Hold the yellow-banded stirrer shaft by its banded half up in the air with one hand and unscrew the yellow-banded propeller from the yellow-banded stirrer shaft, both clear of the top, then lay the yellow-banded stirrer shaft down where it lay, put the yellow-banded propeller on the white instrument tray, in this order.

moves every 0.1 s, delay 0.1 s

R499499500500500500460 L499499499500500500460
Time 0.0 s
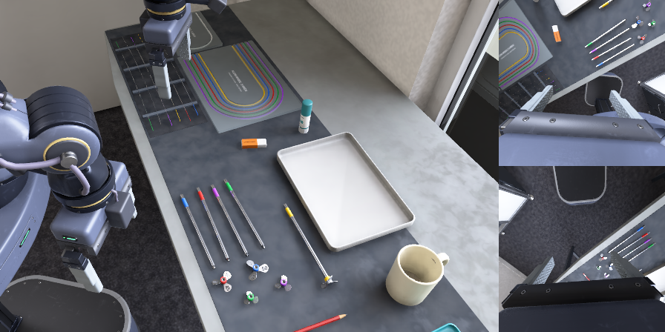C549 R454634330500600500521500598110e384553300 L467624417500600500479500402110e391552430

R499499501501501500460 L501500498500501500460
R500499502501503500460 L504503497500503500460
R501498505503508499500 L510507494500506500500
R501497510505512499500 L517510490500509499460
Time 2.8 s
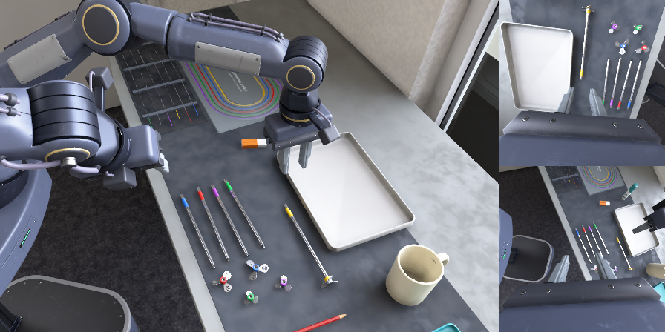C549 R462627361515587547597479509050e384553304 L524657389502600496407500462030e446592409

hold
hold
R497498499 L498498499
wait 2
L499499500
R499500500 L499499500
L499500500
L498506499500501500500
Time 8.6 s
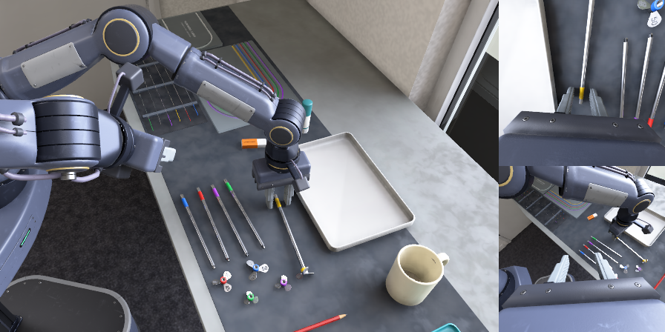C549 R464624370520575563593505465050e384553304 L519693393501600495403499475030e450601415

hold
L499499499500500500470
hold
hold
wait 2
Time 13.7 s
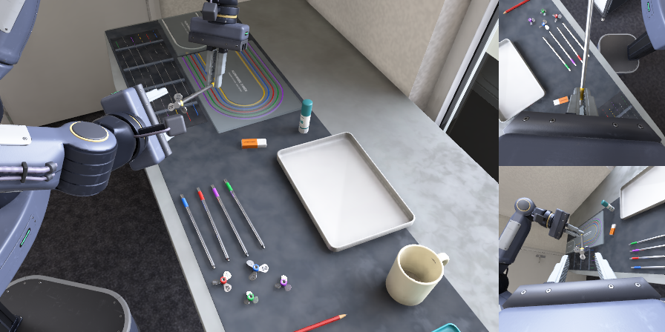C549 R469619387528542586536578450050e392557302 L483642433487591460405500531007e414573449

R502506512
R503507515500501499500
R504508516
R503506513
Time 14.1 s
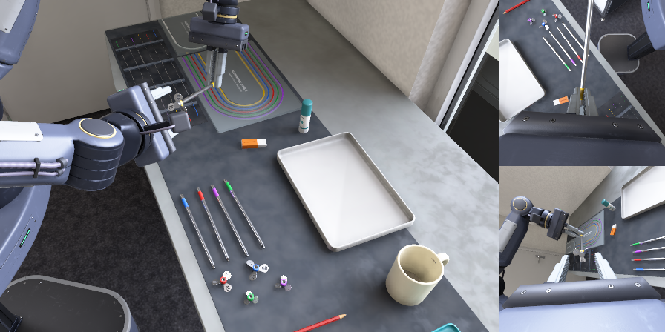C549 R470621393528542586537578449050e395559306 L483642433487591460405500531007e414573449

R502504509
R501502504
L498498498
R499500500
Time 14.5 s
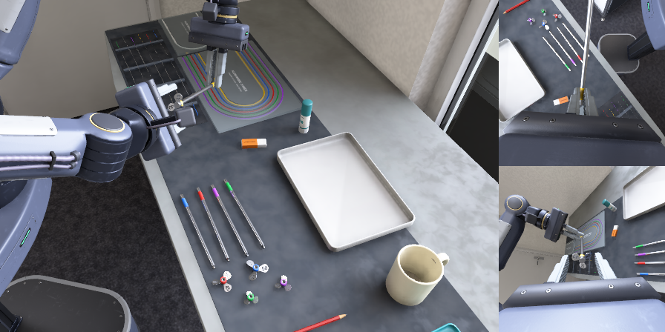C549 R471623396529542586537578449050e397560307 L483642433487591460405500531007e414573449

hold
R498499499500500500480
hold
hold
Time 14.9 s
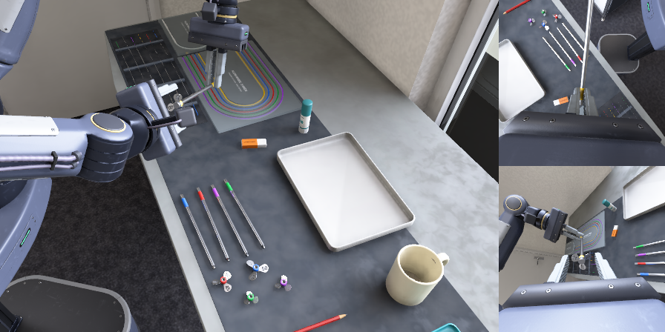C549 R471623396529542586536578449050e397560307 L483642433487591460405500531007e414573449

hold
hold
hold
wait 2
R499499500494490480500
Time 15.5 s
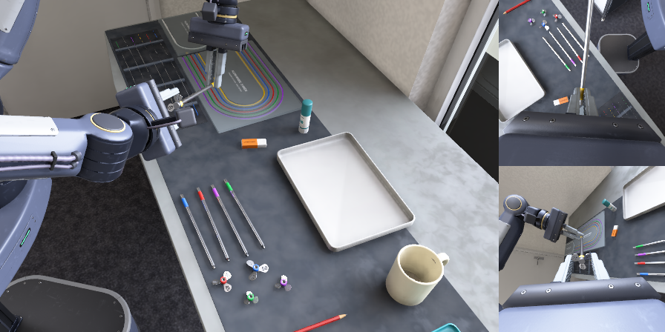C549 R471623396529542586536578449035e397560307 L483642433487591460405500531007e414573449

R499499499487480460500
R499499499483475449500 L499499499
R498499499482475448500
R498499500483475449500
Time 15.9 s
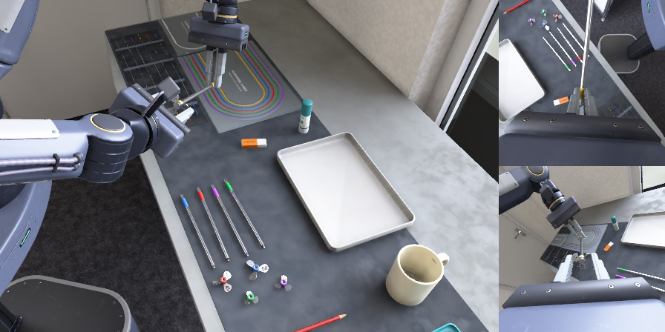C549 R471623396529542586586528457035e399561304 L483642433487590459405500531007e414573449

R498499499483475450500
R499499499483475450500
R498499499482474449500
R498499499482474449500e506506491
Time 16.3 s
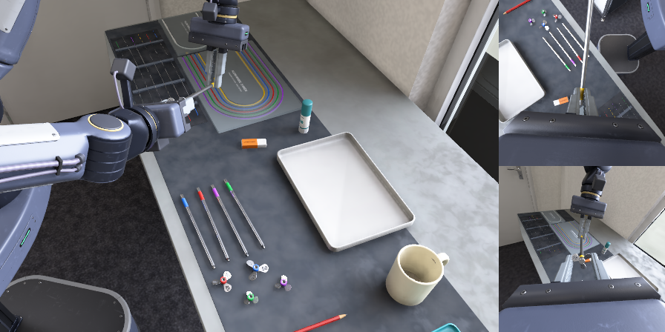C549 R471623396529542586589455492035e402564299 L483642433487590459405500531007e414573449

R498499499482475449500
R498500500483475450500
R498500499482475449500
R498500499482475449500
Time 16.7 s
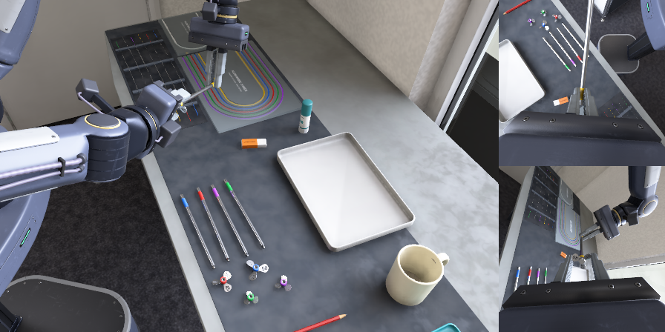C549 R471623396529542586533411532035e404567294 L483642433487590459405500531007e414573449

R498499499482475450500
R498499499482475450500
R499499499482475449500 L499499499501499500500
R499500499482474449500
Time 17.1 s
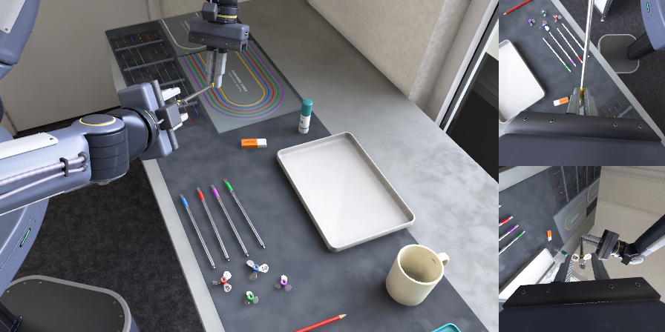C549 R471623396529542586455426550035e408571288 L483642433487590459405500531007e414573449

R499499499482475450500
R498499500482475449500
R498499500483476448500
R499499500483476449500
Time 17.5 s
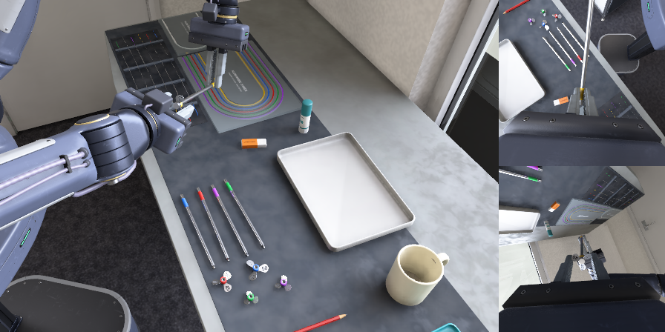C549 R471623396529542586407491535035e411576284 L483642433487591460405500531007e414573449

R499499499483476450500
R499499499482475449500 L498498499
R499499500483475449500e507511494
R499499500483475449500
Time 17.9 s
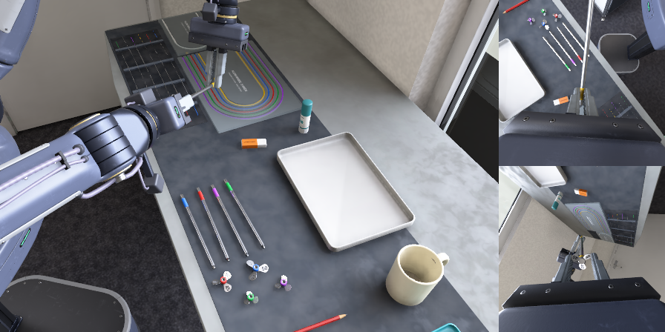C549 R471623396528542586421561496035e414581281 L483642433487591460405500531007e414572449

R498499500483475449500
R498499499483476450500
R498499499483475449500
R498499499483475450500 L499499499
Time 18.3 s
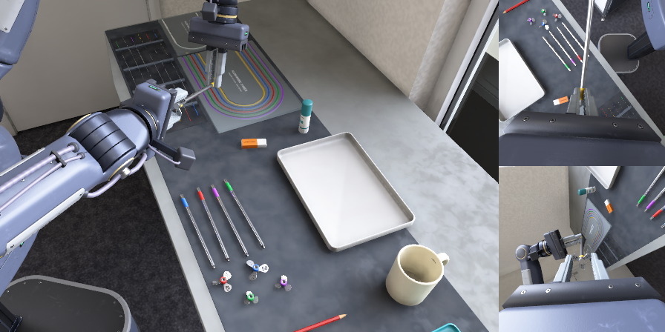C549 R471623396529542586486591460035e416586278 L483642433487591460405500531007e414572449

R498499499483474449500
R498498498483475449500
R498498498485477453500
R498498498490485469500
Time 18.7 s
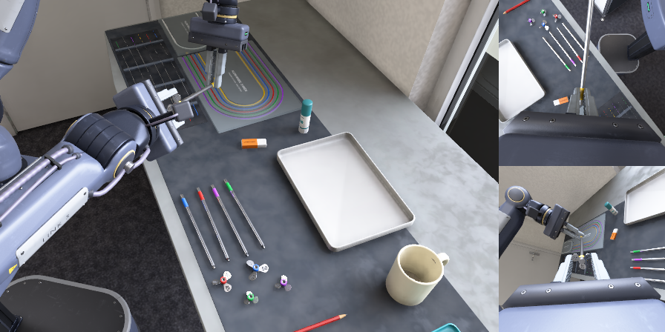C549 R471623396529542586560562449035e419594275 L483642432487591460405500531007e414572449

hold
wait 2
R498498499501500501515
hold
hold
